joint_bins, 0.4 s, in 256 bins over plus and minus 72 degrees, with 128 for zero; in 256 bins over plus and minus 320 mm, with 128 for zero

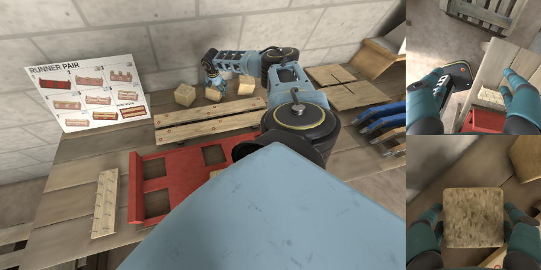R joints 67 67 -87 63 -111 65 -11, 497 -599 24, 9 -33 -94, -97 -26 0, 106, tips 19 -61 131, 19 61 131, -19 61 131, -19 -61 131. L joints 72 95 -74 129 -90 87 19, 345 363 158, 0 0 -100, 96 -27 0, 103, tips 19 59 131, 19 -59 131, -19 -59 131, -19 59 131. Torso joints 710. Base. Head -48 57. Camera 100 -52 584, 36 -40 -84, -74 -67 0

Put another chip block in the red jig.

128 128 128 128 128 128 128 199 128 132 128 128 124 128 128 125 128 128 131 128 128 128 128 128 128 128 128 234 128 128 128 128 128 128 128 128 128 128 128 128 128 128 128 128 128 128
